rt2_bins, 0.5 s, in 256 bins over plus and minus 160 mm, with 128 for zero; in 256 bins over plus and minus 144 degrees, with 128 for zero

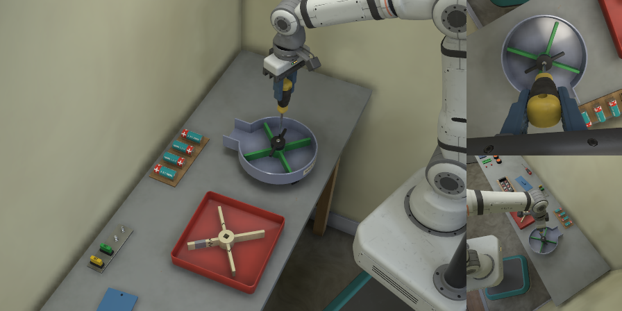R 484 114 278, 0 0 -100, 3 100 0, 31. Base. Camera -209 954 1268, 48 -46 -75, -69 -72 0

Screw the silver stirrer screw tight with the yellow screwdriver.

0 129 128 118 128 128 128 253 128 128 128
